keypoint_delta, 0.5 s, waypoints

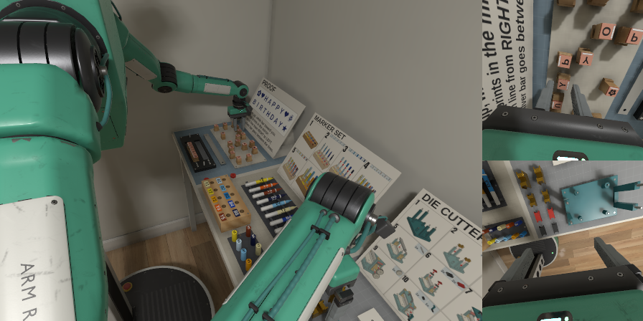R 137 473 264, 0 100 0, 34 0 -94, 110. L -4 697 1245, 0 100 0, -93 -1 -37, 32. Base. Camera 740, 1 59 81, 100 -1 0

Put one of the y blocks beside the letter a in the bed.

R500500500500500500500500500 L499515497529500514470499491 B500500500
